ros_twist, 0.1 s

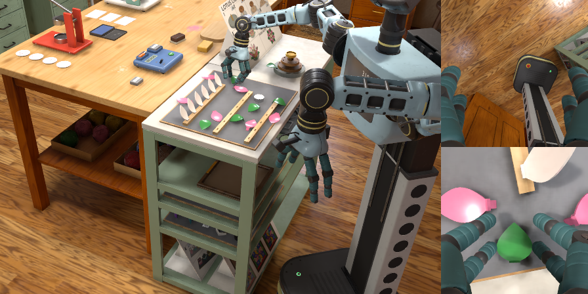R 293 -641 896, 20 14 -97, 61 -79 1, 39, tips 19 -27 131, 19 28 131, -19 29 131, -19 -29 131. L 431 348 1190, 0 0 -100, 24 -97 0, 112, tips 19 66 131, 19 -66 131, -19 -66 131, -19 66 131. Base. Camera 855 1163 1918, -22 -78 -59, -97 25 3

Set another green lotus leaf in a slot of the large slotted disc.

right_twist: {linear: {x: 0.002, y: -0.002, z: 0.046}, angular: {x: 0.00, y: 0.00, z: 0.00}}
right_gripper: {position: 0.039}
right_thumb: {thumb_x: 0.000, thumb_y: 0.000, thumb_z: 0.000}
right_index: {index_x: 0.000, index_y: 0.000, index_z: 0.000}
right_middle: {middle_x: 0.000, middle_y: 0.000, middle_z: 0.000}
right_ring: {ring_x: 0.000, ring_y: 0.010, ring_z: 0.002}
left_twist: {linear: {x: 0.000, y: 0.000, z: 0.000}, angular: {x: 0.00, y: 0.00, z: 0.00}}
left_gripper: {position: 0.112}
left_thumb: {thumb_x: 0.000, thumb_y: 0.000, thumb_z: 0.000}
left_index: {index_x: 0.000, index_y: 0.000, index_z: 0.000}
left_middle: {middle_x: 0.000, middle_y: 0.000, middle_z: 0.000}
left_ring: {ring_x: 0.000, ring_y: 0.000, ring_z: 0.000}
cmd_vel: {linear: {x: 0.000, y: 0.000}, angular: {z: 0.00}}
